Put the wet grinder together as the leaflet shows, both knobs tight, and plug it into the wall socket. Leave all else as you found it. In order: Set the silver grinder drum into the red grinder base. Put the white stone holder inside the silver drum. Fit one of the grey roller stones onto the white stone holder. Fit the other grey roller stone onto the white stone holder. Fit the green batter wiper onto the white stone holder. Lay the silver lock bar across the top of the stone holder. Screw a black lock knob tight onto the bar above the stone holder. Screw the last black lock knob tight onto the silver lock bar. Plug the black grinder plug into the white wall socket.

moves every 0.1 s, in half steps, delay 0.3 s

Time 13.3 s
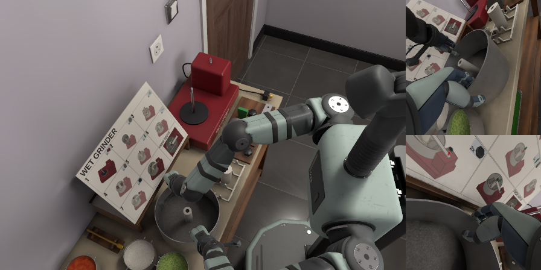C556 R459799387500600500450500587022t513522605i518557605m503557605r490557602e518706383 L490800337501600500550500414022t513478605i518443605m504443605r490443602e512697270

R503500503 L503498501
L503498503
hold
hold
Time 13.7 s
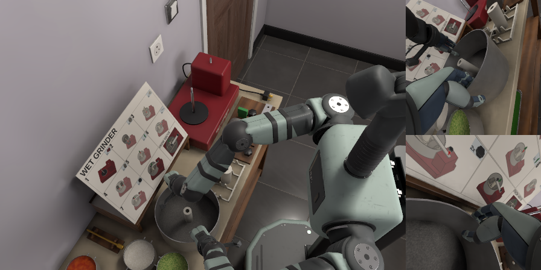C556 R459798387500600500450500587022t513522605i518557605m503557605r490557602e518706383 L490800337500600500550500413022t513478605i518443605m503443605r490443602e512697270

L503498501
hold
Rt500502500i500499500m500499500r500498500 Lt500498500i500502500m500501500r500502500
Rt500506500i500495500m500496500r500495500 Lt500495500i500505500m500504500r500505500
Rr500495500 Lt500495500r500505500
Rt500505500i500495500m500496500r500495500 Lt500495500i500505500m500504500r500505500
Rt500505500i500495500m500496500r500495500 Lt500495500i500505500m500504500r500505500
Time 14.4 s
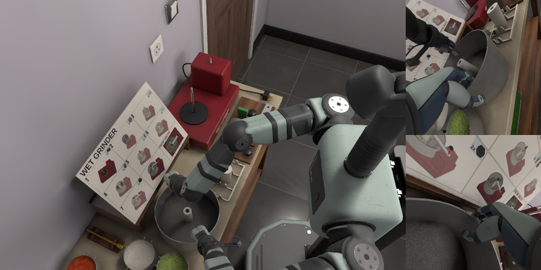C556 R459799387500600500450500587020t513523605i518556605m503556605r490556602e518707384 L490800337500600500550500413020t513477605i518444605m504444605r490444602e512697270

Rt500505500i500495500m500496500r500495500 Lt500495500i500505500m500504500r500505500
Rt500505500i500495500m500496500r500495500 Lt500495500i500505500m500504500r500505500
Rt500505500i500495500m500496500r500494500 Lt500495500i500505500m500504500r500501500
Rt500505500i500497500m500495500r500495500 Lt500495500i500506500m500504500
